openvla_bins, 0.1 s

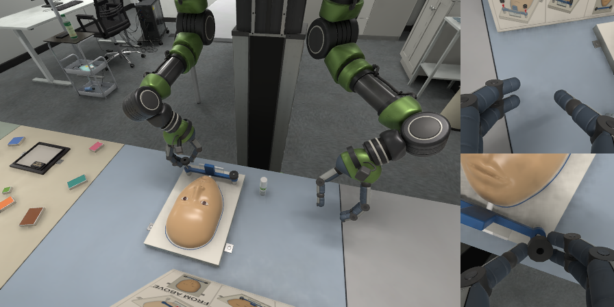R -145 20 724, 2 69 72, -97 19 -15, 21, tips 0 -18 145, 12 20 147, -12 20 146. L 248 130 535, -36 89 29, -81 -45 38, 40, tips 0 29 146, 12 -28 146, -12 -28 147. Base. Camera 1425, -5 -69 -72

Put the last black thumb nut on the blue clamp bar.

128 128 128 128 128 128 13 128 128 128 128 128 128 128 128 128 128 128 128 128 128 128 81 128 128 128 128 128 128 128 128 128 128 128 128
